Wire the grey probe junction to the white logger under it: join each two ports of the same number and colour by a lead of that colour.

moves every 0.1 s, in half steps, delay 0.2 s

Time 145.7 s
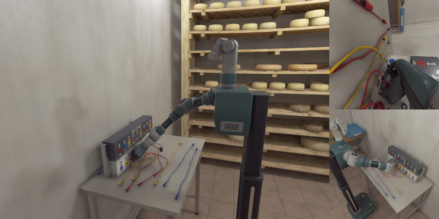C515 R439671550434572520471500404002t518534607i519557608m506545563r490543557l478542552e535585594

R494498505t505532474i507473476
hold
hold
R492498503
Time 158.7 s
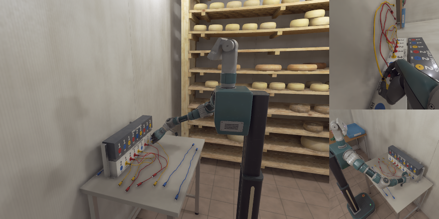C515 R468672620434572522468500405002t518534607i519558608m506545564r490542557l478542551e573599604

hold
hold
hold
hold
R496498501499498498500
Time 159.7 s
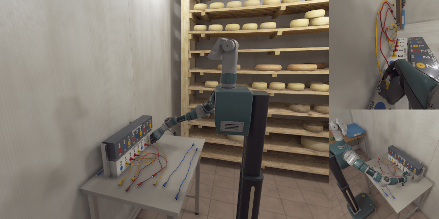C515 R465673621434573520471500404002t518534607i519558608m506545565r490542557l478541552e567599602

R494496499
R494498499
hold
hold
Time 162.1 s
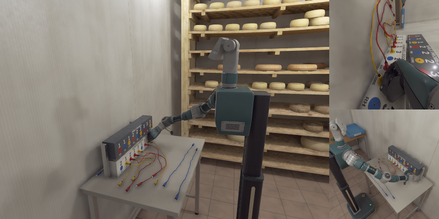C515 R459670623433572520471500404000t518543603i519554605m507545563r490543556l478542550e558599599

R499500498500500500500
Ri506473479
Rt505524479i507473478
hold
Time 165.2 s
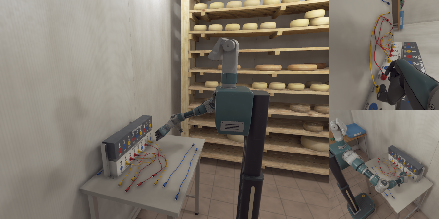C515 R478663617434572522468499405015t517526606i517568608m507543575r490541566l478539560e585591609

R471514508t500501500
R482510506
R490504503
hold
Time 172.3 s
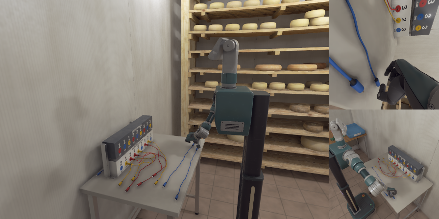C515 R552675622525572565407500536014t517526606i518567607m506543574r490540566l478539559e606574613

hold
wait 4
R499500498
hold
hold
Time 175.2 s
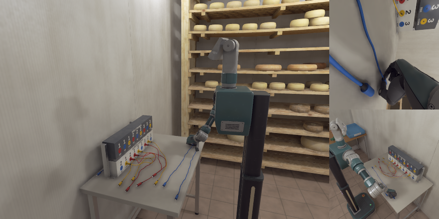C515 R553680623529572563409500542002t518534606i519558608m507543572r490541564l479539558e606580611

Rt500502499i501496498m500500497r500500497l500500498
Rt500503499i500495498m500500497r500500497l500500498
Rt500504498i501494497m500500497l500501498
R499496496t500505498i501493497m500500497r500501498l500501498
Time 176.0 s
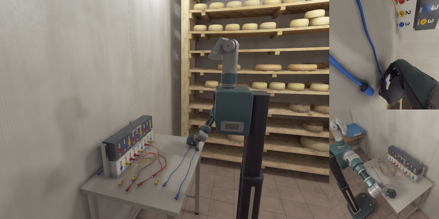C515 R553680622529572563409500541002t517534606i519557608m507544564r490541558l479541552e606579611

R463464450500484500500m500500501r500501500l500500501
R452466441500476500500
R444468437500470500500r500500501
R440470435500468500500
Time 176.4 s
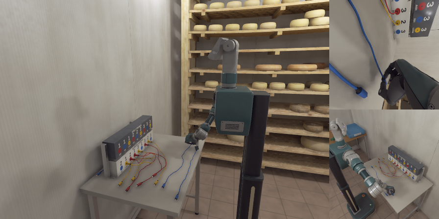C515 R548673615524572565407500535002t518534606i519557608m507544564r490542557l478541551e606578611

R439474433500466500500
R435478431500466500500
R431486429500468500500
R427494424500468500500
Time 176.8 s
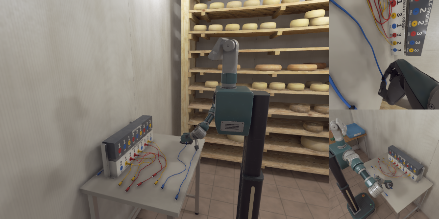C515 R535667602509572569401500514002t518534606i519557608m507544564r490542558l478541552e605581611

R423500422500466500500
R423504422500466500500e467550482
R423504422498468501500t500503498i501495497
R423502422498468501500t500504498i501494497r500500499l501500499
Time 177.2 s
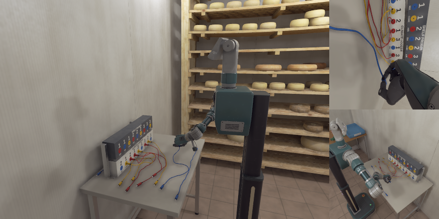C515 R519665587493572569401500490002t518534606i519557608m507544564r490542558l478541552e601592607

R423504422498468501500t500505497i501494496m500501499
R423504422500466500500t500506497i501493496r500501499
R425502424500466500500t500507497i501492496r500501499
R425502424498468501500i502492495m500500499e443528480
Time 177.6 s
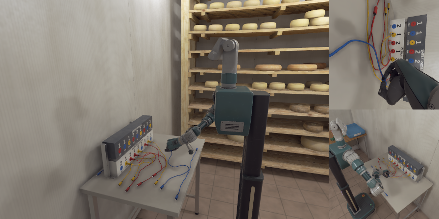C515 R502666570477572566406500467002t518534606i518557608m507545564r490542557l478541552e592603602

R423502422498468501500e437522479
R423502422500466500500e433520477
R423502422500466500500e433516477
R425502424497468500500
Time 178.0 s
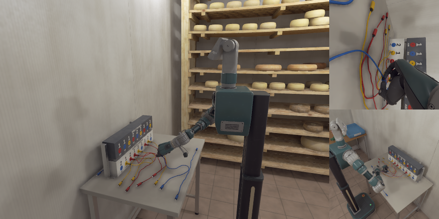C515 R485666554462572558416500446003t518534606i519557608m507545563r490543556l479541551e580610596

R425502424497468500500
R425502424498468501500
R423502422500468500500
R424502427500466500500
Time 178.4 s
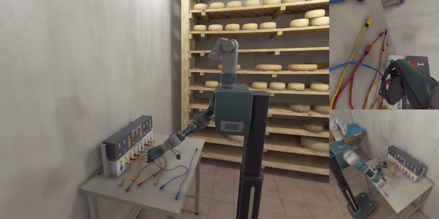C515 R468667538450572548431500427002t517534606i519557608m507545563r490543556l479541551e565613590

R424504434498466501500
R430512452497468500500
R435518476499470498500
R442520498500476500500
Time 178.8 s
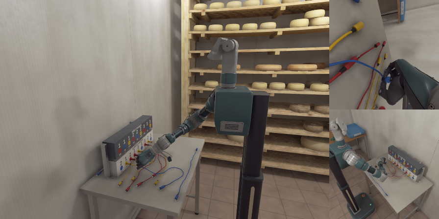C515 R451668522440572535451500413002t517534606i519557608m507545563r490543556l479541551e548612583

R448518511498484501500
R459512512t501506497i501493496l500501499
R473506510500496500500t501505497
R488502504500498500500t501502499i500496498
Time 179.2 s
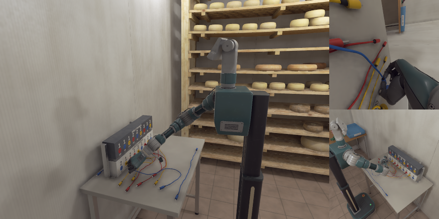C515 R439672519435572524466500406002t517534606i519557608m507545563r490543556l479541551e535604580

R496500501m500500501l500499501
Rr500499501
Rm500499502
hold
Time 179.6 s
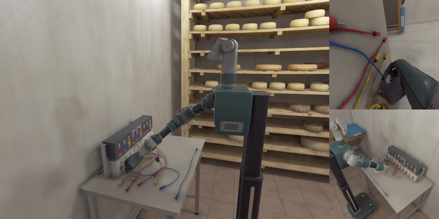C515 R434673521434572522468500405003t518534606i519557608m507545563r490543556l478542551e531601579

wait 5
R503500498
hold
hold
hold
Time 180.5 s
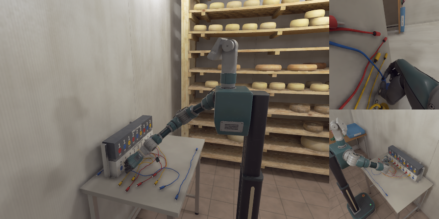C515 R434673521434572522468500405002t518533607i519557608m507544565r490542557l478541552e531601579

R499494498501498502500
R496488498502496503500
R493488498502496506500
R493494498
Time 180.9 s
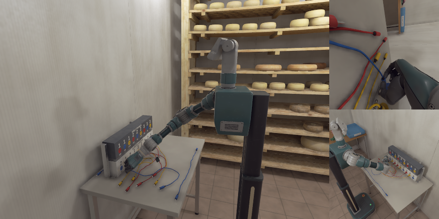C515 R434673521434572522469500405002t518533607i519557608m507544565r490542557l478541552e531601579

R494498499
R493496500
R496498501
R496498501
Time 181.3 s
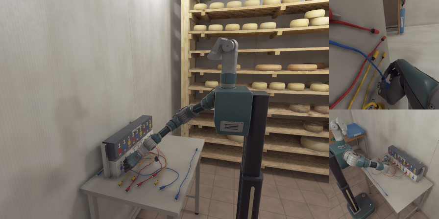C515 R432671521432570521470500404002t518533607i519557608m507544565r490542557l478541552e531600579

R494500499
R494498499
hold
hold
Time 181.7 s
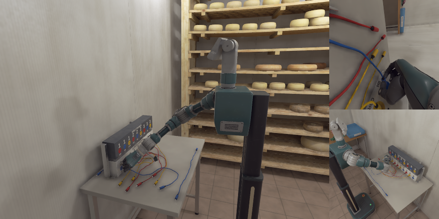C515 R430671522432570521470500404002t518533607i519557608m507544565r490542557l478541552e529599578

R502500499
hold
Rt499504498i501494497m500500501r500500501l501500501
R500498497t500509495i502490494l501500502
Rt501514492i503486490l501500501
R499498498t501515492i503485490m500501499r499501499l500500499
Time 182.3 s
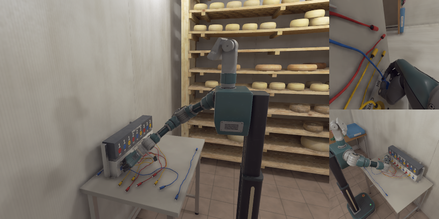C515 R430671522432570521470500404002t518533607i519557608m507544565r490542557l478541552e529599578

R499498498t501516492i503484490m500501498
R497498500r500501498l500501499
R496496501m500500498l500501499
R494496502t502519489i504482487
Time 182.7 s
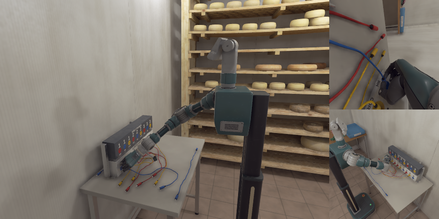C515 R430671522432570521470500404002t518534607i518557608m507545565r490543557l478541552e528598578

R492498503t502522486i505479484
R492498503t503525484i506477482
R492498503t503527481i506475479
Rt504530478i507473476
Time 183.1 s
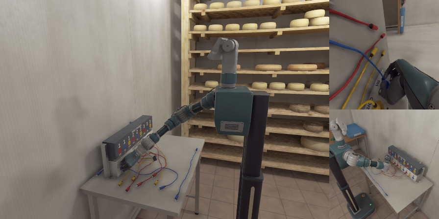C515 R429671522432570521470500404002t518534607i519557608m507545563r490543556l478542551e527597578

Rt504531476i507472474
hold
hold
R494498502
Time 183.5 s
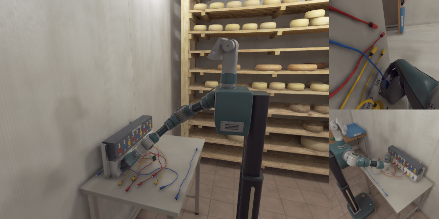C515 R428671522432570521471500404002t518534607i519557608m507545563r490543556l478542551e527597577

hold
R492498503
R491498504
hold
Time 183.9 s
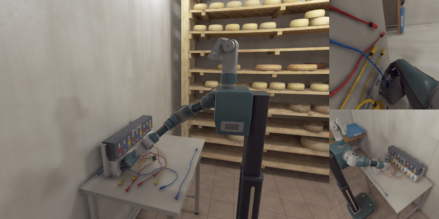C515 R428671522432570521471500404001t518535607i519558608m507545563r490543556l478542551e527597577

R488496504
hold
hold
hold
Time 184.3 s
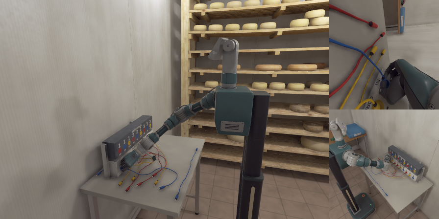C515 R428671523432570521471500404001t518535606i519558608m507545563r490543556l478542551e526596577

R496498501t501517490i503482489
R499498498t500500501i500499500
R502498496t500499500i500501500
R506498495t500498500i500502500
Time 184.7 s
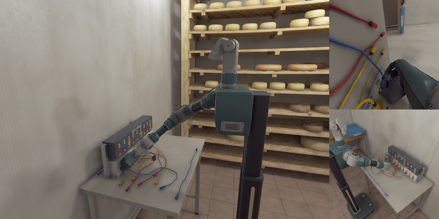C515 R428671522432570521471500404002t518535607i519558608m507545563r490543556l478542551e526596577

R520504493t500498499i500503500
R529508489t500497500i500503500
R525504490t500496500i499504500
R511500495t499498500m500499504r500498503l501498502
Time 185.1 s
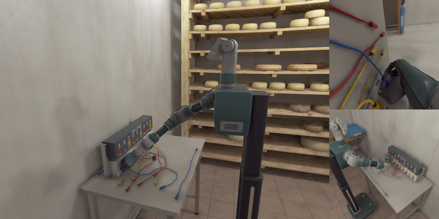C515 R428671522432570521470500404004t518533607i519559608m507545563r490543556l478542551e528598578

Rm500499506r500497504l500499503
Rt499503500i500496500m500499511r500498509l501497508
Rt500505500i501494500
Rt500505500
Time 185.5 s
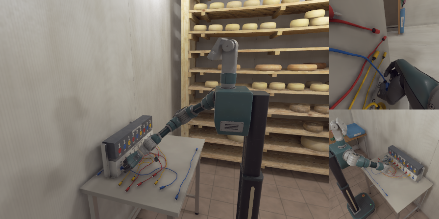C515 R432672521432570521470500404009t518530606i518563608m507544566r490541559l478541553e530600579

Rl500500502
Rt500502500r500500501
Rt500502500i500499500
Rt500499499i500499499
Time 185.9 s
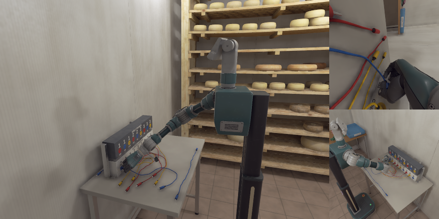C515 R432672521432570521470500404001t518535607i519558608m507544574r490541566l479539559e530600579

Rt500502498i500495498m500500499r500500499l500500499
Rt501507496i502490495m500500497r500500497l501500497
R497498500t501511494i502488493
R493498500t500501501i499503501m499500501r500500501l500500501
R487496502t499500502i498505502l500500502
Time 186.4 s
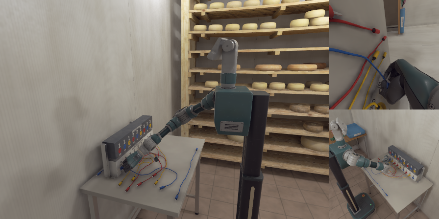C515 R432672521432570521470500404000t518537605i519554607m507544573r490541565l479539559e530600579

R484496505i498506502
R482496506t499500502i498504502m500500501
R480494507i498503501
R481494504t498499501i499501501
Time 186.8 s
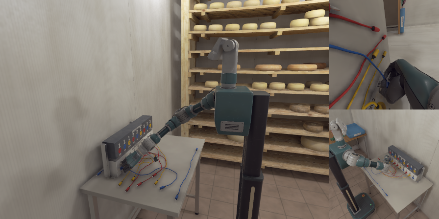C515 R431672522432570521471500404000t519538605i519557607m506544574r490540566l479539559e529599578

Rt498502499i500497499m500500499r500500499l500500499
Rt498506497i501494498m500500497r500500497l500500498
Rt499510495i502491496l501500497
Rt499511495i502491496m500500498
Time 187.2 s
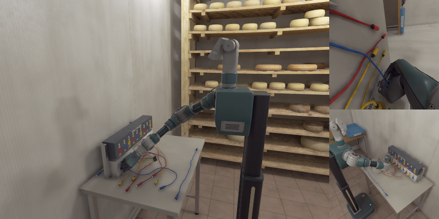C515 R429672522432570521471500404000t520538605i519557606m506543574r490541566l479539559e527598577

R494494502t498506497i500496498l501500500
R502494499t497497501i499504500m500500502r500500502l500500501
R512486496t497490501i498511501m500500503l500500503
R523476491t497488502i498512502l500500502
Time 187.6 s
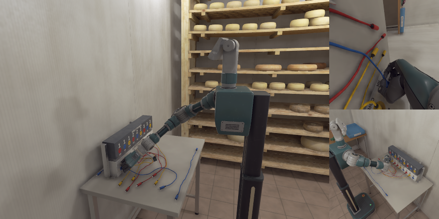C515 R429672522432570521471500404000t521538605i520555606m506543571r490540563l479539557e527598577

R538470484500506500500t498489502r500500502
R550468481500512500500t499496501i499503501e540524521
R563470481500518500500e552536517
R572476487502524499500
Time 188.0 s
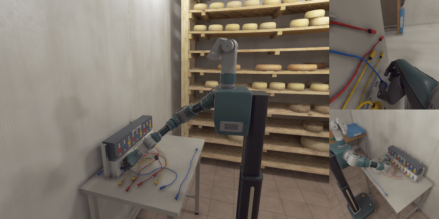C515 R433668521432570522469500405013t517527607i517567608m506543574r490540565l479539559e532600581

R580486508502528499500t500501499
R583490529501530502500
R584498548501530502500
R586502556500530500500
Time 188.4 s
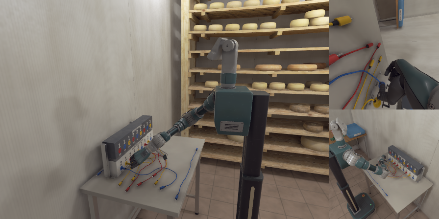C515 R448663520437571532454500411014t517526607i517568608m506543574r490540566l479539559e544608584

R585506559500530500500
R585506559500530500500
R585504559502530499500
R585504562502530499500
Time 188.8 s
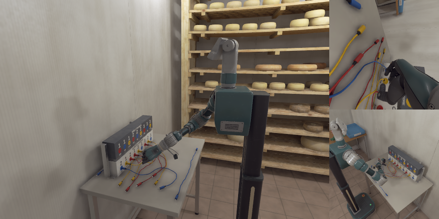C515 R466663532445571545436499423014t517527606i517568608m506543574r490540566l479539559e562613589

R585504562502530499500e569484526
R585504562500530500500e566478526
R584504560501530502500e565476524
R585504559502530499500
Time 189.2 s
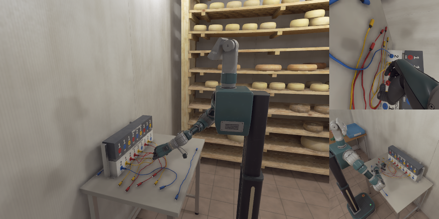C515 R484664546457571555421499439014t517527606i517568608m506543574r490540566l479539559e578612595

R584504560502530499500
R585504562502530499500
R585504562500530500500
R585504562500530500500
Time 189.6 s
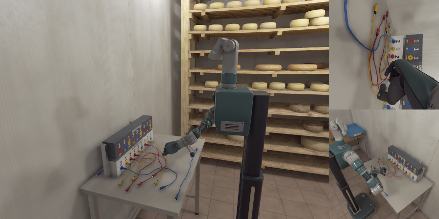C515 R502665560470571563410499457014t517527606i517568608m506543574r490540566l479539559e591606600

R585504562502530499500
R584504560502530499500
R584504560500532500500
R584504560500532500500
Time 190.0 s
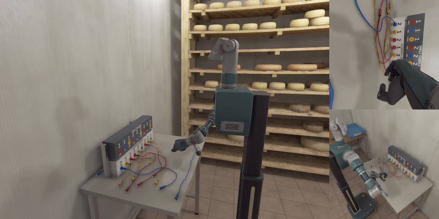C515 R520666574484572568403499478014t517527606i517568608m506543574r490540566l479539559e602597604

R585504562502530499500
R582504561502530499500
R575510555502530499500
R565520549500530500500
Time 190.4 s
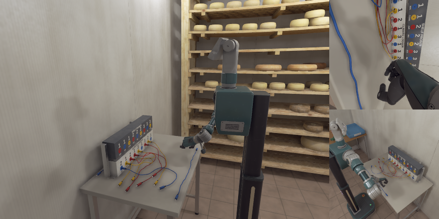C515 R539667587500572570400499500014t517527606i517568608m506543574r490540566l479539559e608586608

R553530538500528500500
R540534528502526499500e500510497
R525528517502520499500
R514518509500514500500
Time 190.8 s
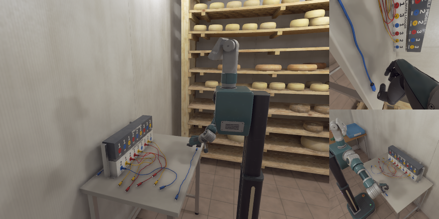C515 R553671598514572568402499521014t517527606i517568608m506543574r490540566l479539559e610580610

R508510504
hold
hold
hold
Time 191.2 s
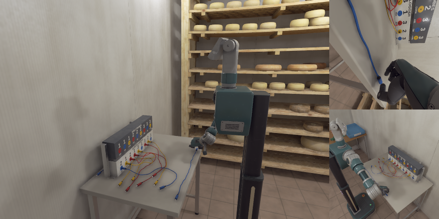C515 R557676601522572566405500531014t517527606i517568608m506543574r490540566l479539559e609583609

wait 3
R499500498
hold
hold
R499498498
hold
R499500498
R500508500502502499500
R498514501502504499500
R500518500
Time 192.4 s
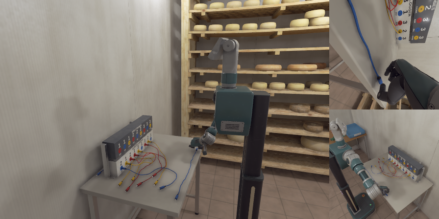C515 R557676601522572566405500531014t517527606i517568608m506543574r490540566l479539559e609583609

R500518500
R502514499
R499508498t500502500i500497499
R500504497t501504500i501495500
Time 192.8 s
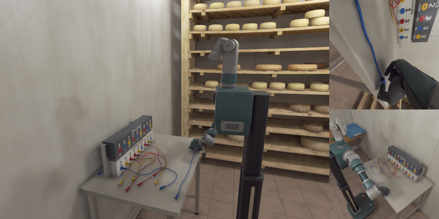C515 R557680601523571566406500533014t517527606i517568608m506543574r490540566l479539559e610587607

hold
R502502496t501503500i501495500
Ri500495500
R503502498499500498500t500502500i500495500
